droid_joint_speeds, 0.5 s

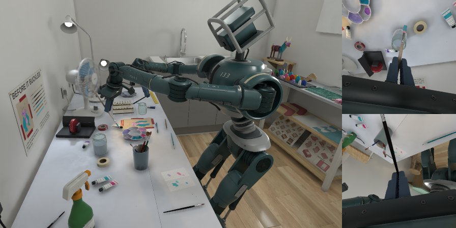R joints 59 66 -50 98 -52 86 -113, 418 -232 274, -14 76 -63, -63 -56 -53, 3. L joints 93 -14 -80 32 79 -79 -164, 625 -97 261, 27 -16 -95, 50 86 0, 7. Torso joints 369. Base. Camera 572 908 685, -23 -88 -42, -97 23 3

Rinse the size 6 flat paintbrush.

[0.00, 0.00, 0.00, 0.00, 0.00, 0.00, 0.00, 1.00, -0.29, 0.14, -0.14, 0.27, -0.50, 1.01, 0.35, 1.00, 0.000, 0.000, 0.000, 0.000]
